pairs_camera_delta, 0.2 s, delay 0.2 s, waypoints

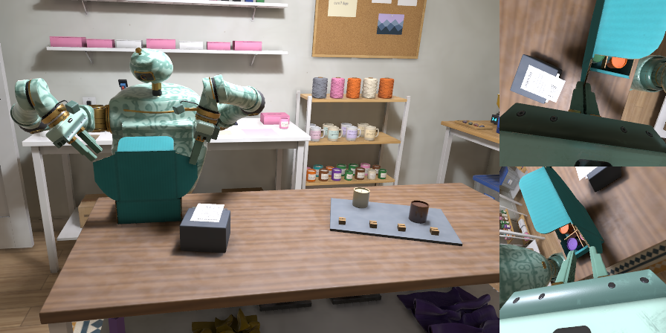R -435 -39 1080, 56 69 46, -12 62 -78, 26. L -163 -20 1121, -32 92 24, -16 -30 94, 2. Base. Camera 528, 2 -95 -31

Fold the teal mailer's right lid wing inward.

R: position x=+3 y=+20 z=-9 rotation rx=-18.7 ry=-20.4 rz=+6.3 | L: position x=+0 y=+0 z=+1 rotation rx=-0.4 ry=-0.5 rz=+0.0 grip=+1 | base forward=+0 left=+0 turn_left=+0.0
